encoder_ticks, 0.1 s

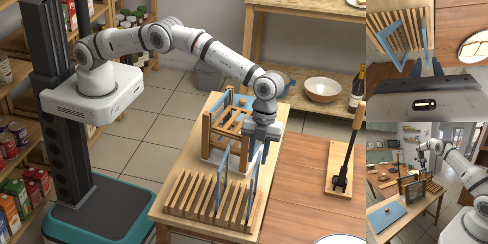R joints 14 59 44 -15 72 -106, 777 -230 234, 2 -26 -96, 99 11 -1, 28. Torso joints 538. Camera 1003 -1265 1122, -33 74 -59, 91 41 0
2202,2723,2553,1875,2867,847,28,538

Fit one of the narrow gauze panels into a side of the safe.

2202,2724,2555,1875,2863,849,28,538
